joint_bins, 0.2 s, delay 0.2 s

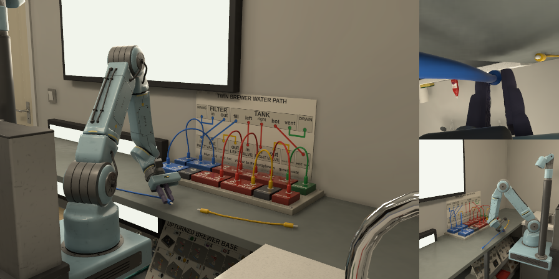R joints -25 33 -6 138 -61 64 -27, 331 -24 31, -25 -73 -63, 94 -33 1, 12. Torso joints 536. Base. Camera -575 -856 474, 79 58 -19, 59 -81 2

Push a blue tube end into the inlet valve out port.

139 105 136 113 145 118 97 1 128 128 128 128
